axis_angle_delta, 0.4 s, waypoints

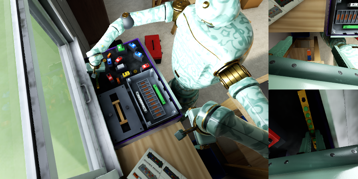R 660 -196 53, 27 -4 -96, 95 -15 27, 13. L 347 368 303, -2 0 -100, -23 -97 0, 110. Base. Camera 548 376 907, -9 -40 -91, -92 38 -8

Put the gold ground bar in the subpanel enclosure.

right position: -6.1 4.6 6.1; rotation: 0.26 0.81 0.53 3.5; gripper: 0.0
left position: 0.0 0.0 0.0
base: 0.0 0.0 0.0
